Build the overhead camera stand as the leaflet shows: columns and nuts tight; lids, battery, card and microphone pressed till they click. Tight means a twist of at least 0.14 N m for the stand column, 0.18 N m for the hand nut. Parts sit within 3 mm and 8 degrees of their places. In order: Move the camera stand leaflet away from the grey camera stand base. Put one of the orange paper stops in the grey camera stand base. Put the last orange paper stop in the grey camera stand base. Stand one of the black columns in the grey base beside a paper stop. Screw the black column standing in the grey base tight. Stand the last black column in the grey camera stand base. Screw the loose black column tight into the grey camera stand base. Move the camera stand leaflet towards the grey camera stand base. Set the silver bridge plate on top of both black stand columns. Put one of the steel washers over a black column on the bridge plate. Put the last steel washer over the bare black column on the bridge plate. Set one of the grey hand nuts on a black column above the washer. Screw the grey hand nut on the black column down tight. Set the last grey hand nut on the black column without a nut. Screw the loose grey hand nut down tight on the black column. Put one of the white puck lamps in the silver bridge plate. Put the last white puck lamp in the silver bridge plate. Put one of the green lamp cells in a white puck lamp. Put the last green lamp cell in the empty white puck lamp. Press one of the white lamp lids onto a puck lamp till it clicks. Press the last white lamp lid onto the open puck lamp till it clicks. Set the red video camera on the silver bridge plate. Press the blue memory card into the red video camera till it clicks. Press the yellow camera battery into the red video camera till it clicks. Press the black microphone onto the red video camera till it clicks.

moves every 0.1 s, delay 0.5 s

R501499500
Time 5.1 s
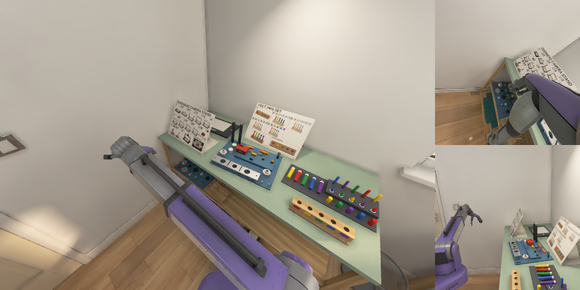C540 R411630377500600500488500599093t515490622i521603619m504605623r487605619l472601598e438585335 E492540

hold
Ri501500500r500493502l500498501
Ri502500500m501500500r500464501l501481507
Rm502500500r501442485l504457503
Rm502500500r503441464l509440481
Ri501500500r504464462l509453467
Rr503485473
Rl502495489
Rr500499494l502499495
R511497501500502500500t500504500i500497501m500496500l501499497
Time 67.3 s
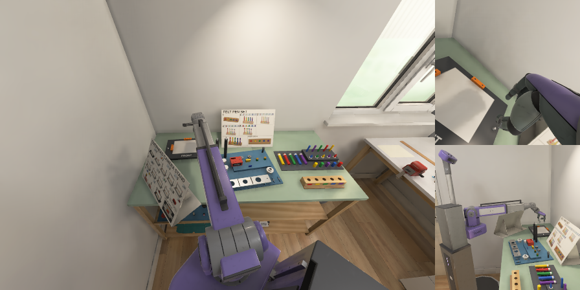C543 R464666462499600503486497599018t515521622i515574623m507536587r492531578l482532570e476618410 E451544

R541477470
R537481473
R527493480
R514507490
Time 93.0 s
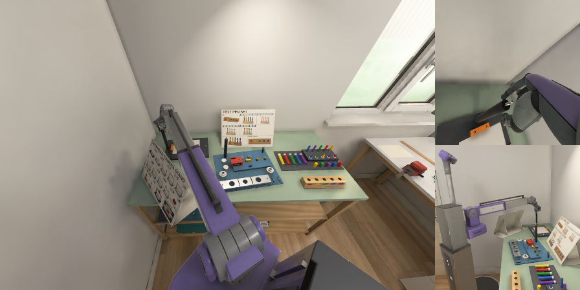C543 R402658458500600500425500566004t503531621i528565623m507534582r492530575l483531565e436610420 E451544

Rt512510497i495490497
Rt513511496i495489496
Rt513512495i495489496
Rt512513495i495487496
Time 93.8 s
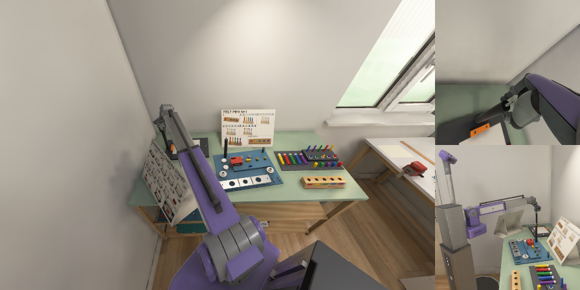C543 R402658458500600500425500566000t507534622i524561623m507534582r492530575l483531565e437610420 E451544

Rt501495500i499505500
Rt499495500
Rt494498500i505502500
Rt488502500i511498500
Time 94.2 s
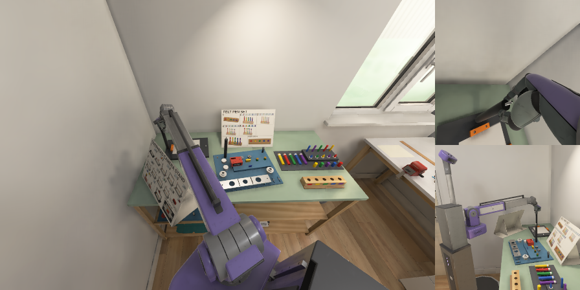C543 R402659458500600500425500566002t515532622i517564623m507534582r492530575l483531565e437610420 E451544

Rt485506500i513494500
Rt490508500i510492500
Rt498509499i502491499
Rt507512498i496488497
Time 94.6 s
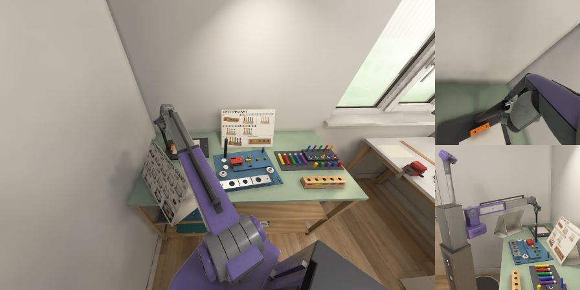C543 R402658458500600500425500566008t517528622i515568623m507534582r492530575l483531565e437610420 E451544

Rt511514497i493486496
Rt511510498i493489497
Rt511509498
Rt511510497
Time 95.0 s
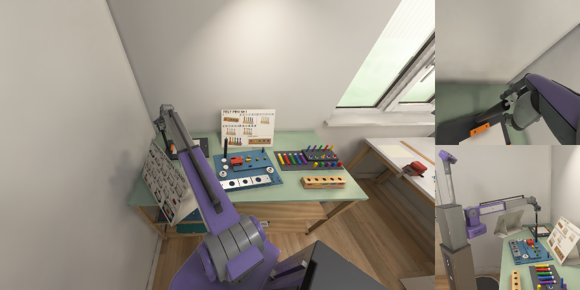C543 R402658458500600500425500566002t501532622i530563623m507534582r492530575l483531565e436610420 E451544

Rt512511496i495489496
Rt512512495i494489496
Rt513512495
Rt512513494i495486495
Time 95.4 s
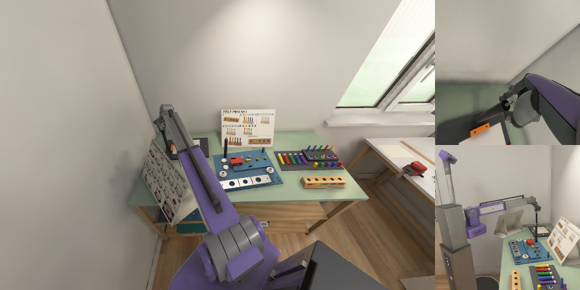C543 R402658458500600500425500566000t504536622i528559622m507535582r492530575l483531565e436610420 E451544

Ri497485496
Rt508515494
Rt502499500i499500500
Rt501496500i499503500
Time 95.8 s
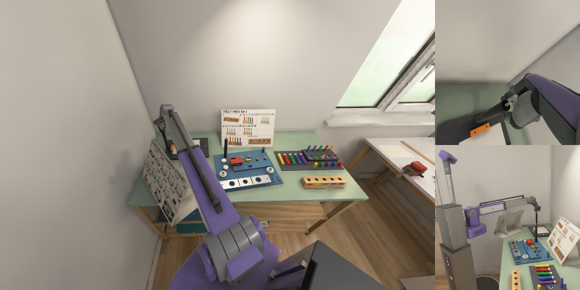C543 R402658458500600500425500566000t507534622i523562623m507534582r492530575l483531565e437610420 E451544

Rt500495500i499504500
Rt496497500i502503500
Rt490500500i509500500
Rt485504500i513496500
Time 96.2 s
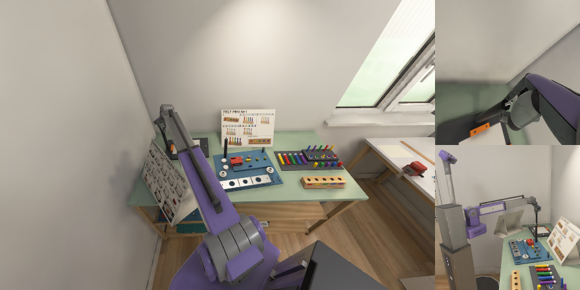C543 R402659458500600500425500566002t516532622i516564623m507534582r492530575l483531565e437610420 E451544

Rt486507500i512493500
Rt494509499i505492499
Rt504511498i498489498
Rt510514497i493486496
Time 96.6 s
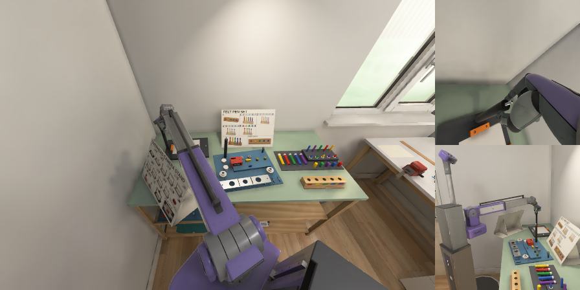C543 R402658458500600500425500566009t516527622i516568623m507534582r492530575l483531565e437610420 E451544

Rt513510499
Rt511509498
Rt511510498i495490497
Rt511510496i494489496
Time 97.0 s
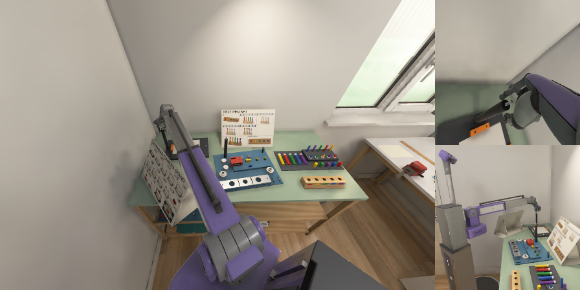C543 R402658458500600500425500566000t500533622i530562623m507534582r492530575l483531565e436610420 E451544

Rt512511496i494488496
Rt512511495i494487496
Rt512513495i495486496
Rt511514494i495485496
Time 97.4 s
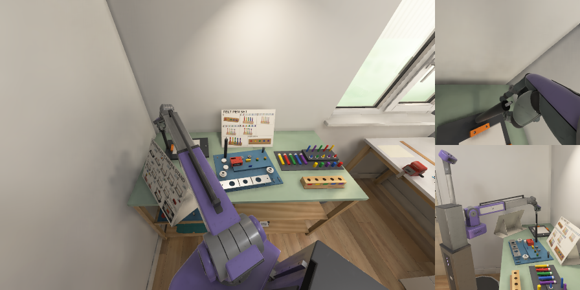C543 R402658458500600500425500566000t505536622i527559622m507535582r492530575l483531565e437610420 E451544

Rt510515494
Rt504499499i498500500
R501499499t502498499i500503500
Rt501496499i499505500
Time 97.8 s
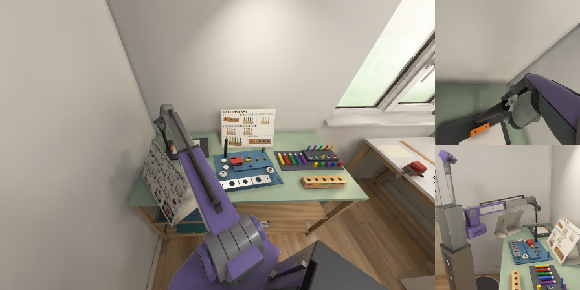C543 R402658458500600500425500566000t509534622i522563623m507534582r492530575l483531565e437610420 E451544

Rt499497500i501503500
Rt492498500i506501499
Rt486503500i512497499
Rt485506500i513494500
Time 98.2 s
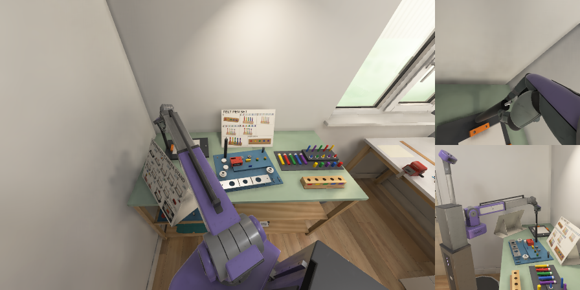C543 R402659458500600500425500566003t516531622i515564622m507534582r492530575l483531565e437610420 E451544

Rt491508500i509493500
Rt500510499i501491499
Rt508513498i494487497
Rt511515497i492486496
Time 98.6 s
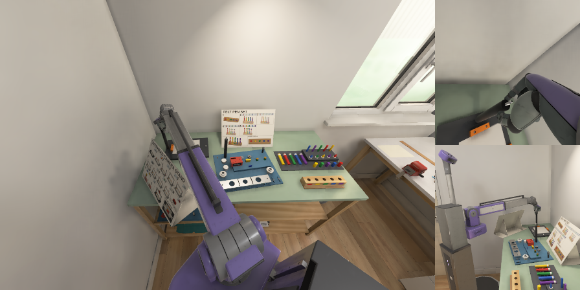C543 R402659458500600500425500566009t514527622i517568623m507534582r492530575l483531565e436610420 E451544

Rt511509499i494490497
Rt512509498
Rt513510497i496490497
Rt513511496i495490497
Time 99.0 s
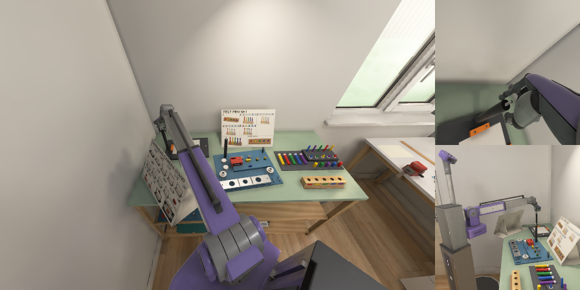C543 R402659458500600500425500566000t501535622i530560622m507534582r492530575l483531565e436610420 E451544

Rt513512495i494489496
Ri494488496
Rt511514494i495486496
hold
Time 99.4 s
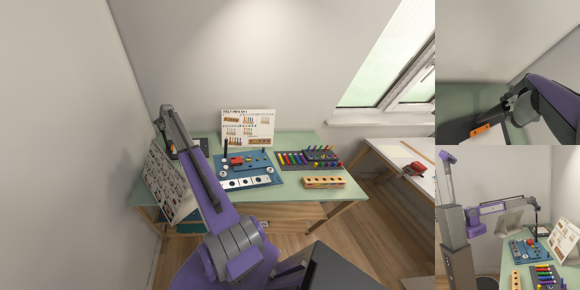C543 R401659458500600500425500566000t504535622i526559622m507535582r492530575l483531565e436610420 E451544

Rt508515494
R501499499t503499499i499502500
Rt501496499i499505500
Rt500496499i499505500
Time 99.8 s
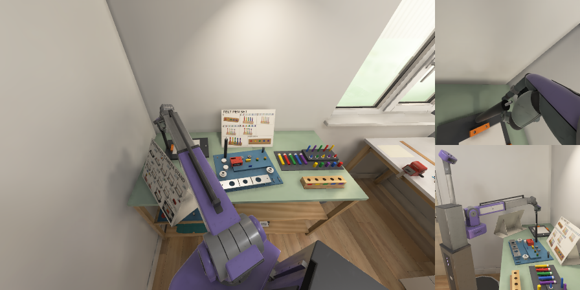C543 R402659458500600500425500566001t510533622i521563623m507534582r492530575l483531565e437610420 E451544

Rt495497500i504503500
Rt489501500i510499499
Rt485505500i514495499
Rt487507500i511493500
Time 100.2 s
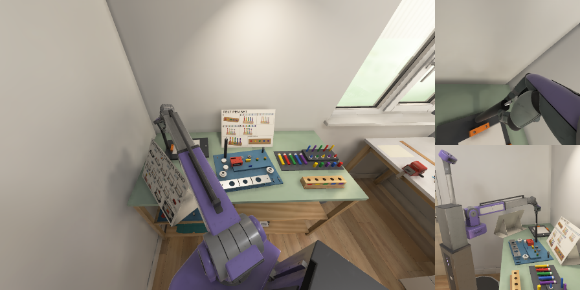C543 R402659458500600500425500566003t516531622i516564622m507534582r492530575l483531565e437610420 E451544

Rt496509500i504492500
Rt505512499i496488498
Rt511515497i493485496
Rt513510498i494489497
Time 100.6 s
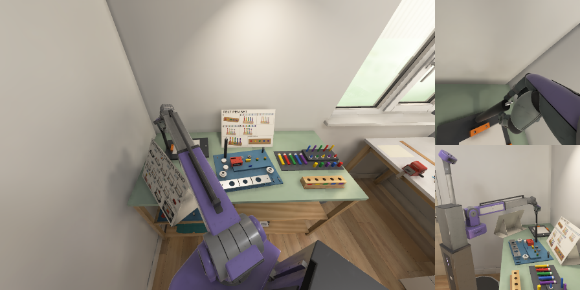C543 R402659458500600500425500566009t511527622i520568623m507534582r492530575l483531565e436610420 E451544

hold
Rt512510497i494490497
Rt512511496
Rt513511495i494489496
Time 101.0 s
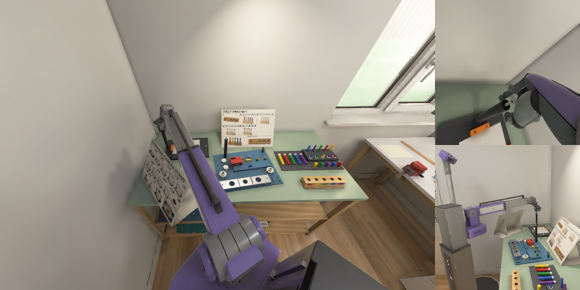C543 R402659458500600500425500566000t502535622i529559622m507535582r492530575l483531565e436610420 E451544

Rt513513495i494488496
Rt512513494
Rt510514494i496485496
Rt508515494
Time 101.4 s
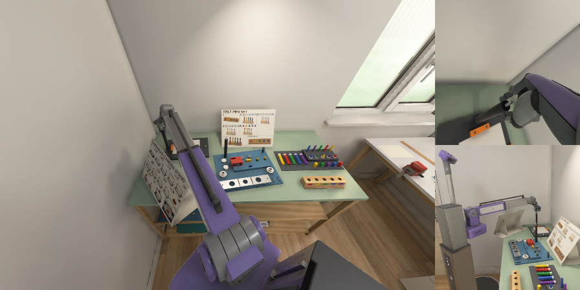C543 R402659458500600500425500566000t505535622i526559622m507535582r492530575l483531565e437610420 E451544

Rt503499500i497500500
Rt501497499i498504500
Rt501496499i499505500
Rt498497500i502503500
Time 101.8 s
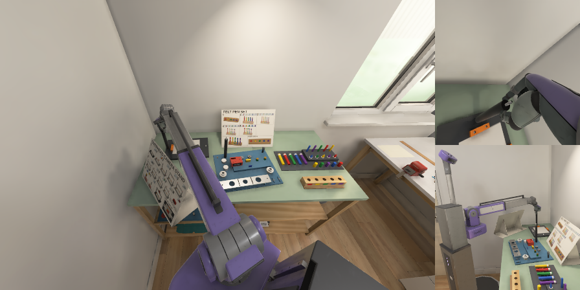C543 R402659458500600500425500566002t512532622i520563623m507534582r492530575l483531565e437610420 E451544

Rt491499500i508500500
Rt486504500i513496500
Rt486507500i513493500
Rt492508500i507493499
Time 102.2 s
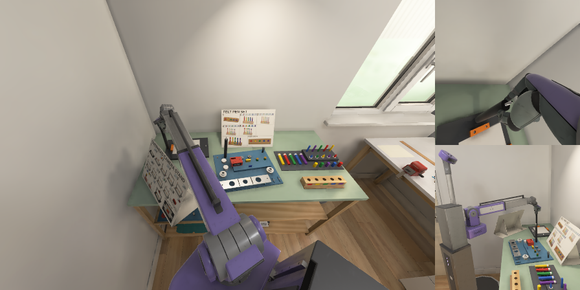C543 R402659458500600500425500566005t517530622i515566623m507534582r492530575l483531565e437610420 E451544

Rt502510499i499490498
Rt509513498i493487497
Rt511514497i492486496
Rt511509498i494489497
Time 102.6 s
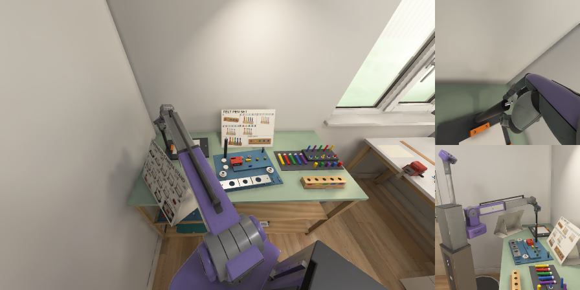C543 R402659458500600500425500566007t508528622i523567623m507534582r492530575l483531565e436610420 E451544

Ri495490497
Rt512510497i495490497
Rt512511496i494489496
Rt513512495
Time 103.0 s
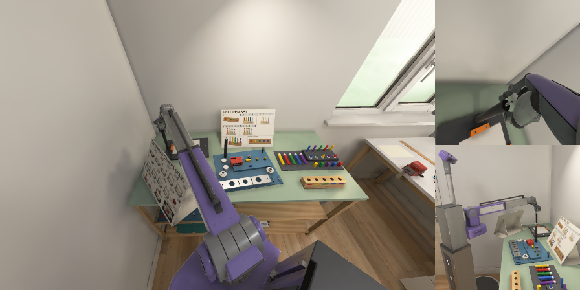C543 R402659458500600500425500566000t503536622i529559622m507535582r492530575l483531565e436610420 E451544

Rt513513494i495487495
Rt511514494i496485496
Rt509515494
Rt507515494i500484496
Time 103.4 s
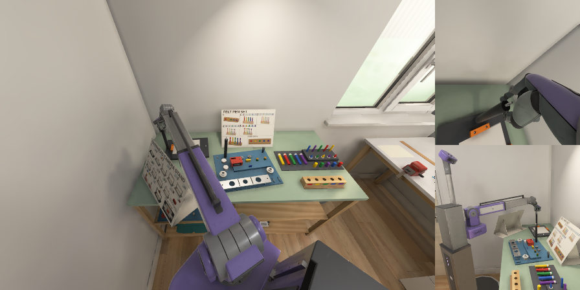C543 R401659458500600500425500566000t505535622i525560622m507535582r492530575l483531565e436610420 E451544

Rt502498499i499502500
R501499499t501495499i499505500
Rt499496500i499505500
Rt493498500i504502500
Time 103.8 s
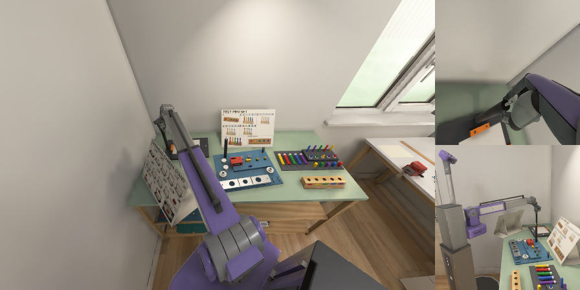C543 R402659458500600500425500566002t513532622i518564623m507534582r492530575l483531565e437610420 E451544

Rt487502500i511498499
Rt485506500i514494500
Rt489508500i510493500
Rt498509500i502491499
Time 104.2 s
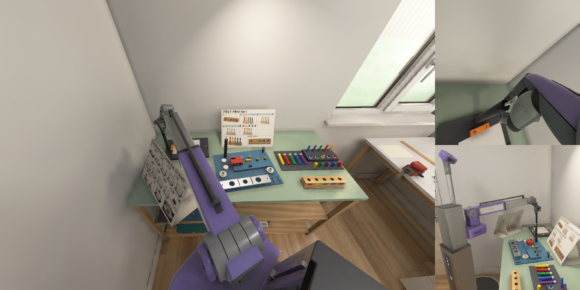C543 R402659458500600500425500566006t517529621i516566623m507534582r492530575l483531565e437610420 E451544

Rt507512498i495488497
Rt511515497i493486496
Rt512510498i494489497
hold
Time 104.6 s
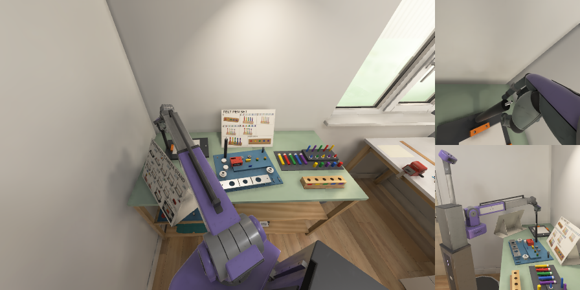C543 R402659458500600500425500566006t505529622i526566623m507534582r492530575l483531565e437610420 E451544

Rt511510497i494490497
Rt512510496i494489496
Rt512511495i494489496
Rt513513495i495487496
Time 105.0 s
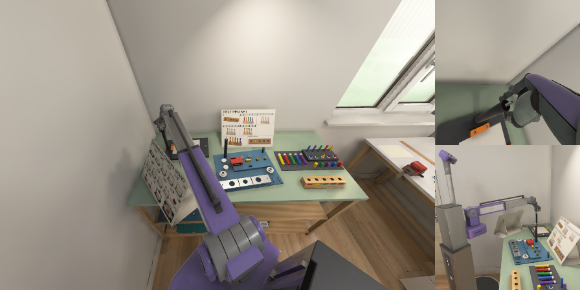C543 R402659458500600500425500566000t503536622i528558622m507535582r492530575l483531565e436610420 E451544

Rt511514494i495486495
Rt510515494i497485496
Rt508515494
Rt502499499i499500500
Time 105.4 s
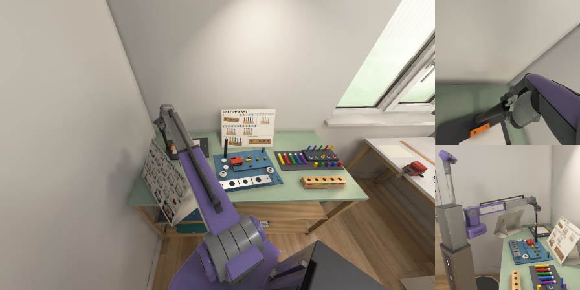C543 R402659458500600500425500566000t506534622i524561623m507534582r492530575l483531565e437610420 E451544

Rt501496499i499504500
Rt500496499i499505500
Rt497497500i503503500
Rt490500500i509500499
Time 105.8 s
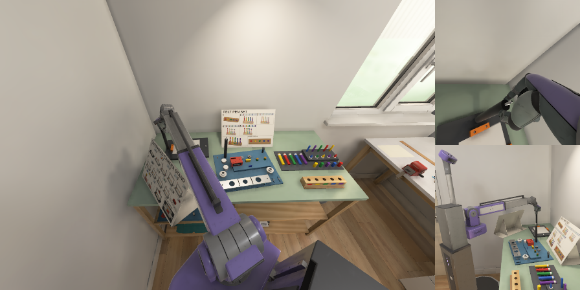C543 R402659458500600500425500566002t515532622i516564623m507534582r492530575l483531565e437610420 E451544

Rt485504500i513496499
Rt486507500i512493500
Rt494508500i505492500
Rt504511499i498489498
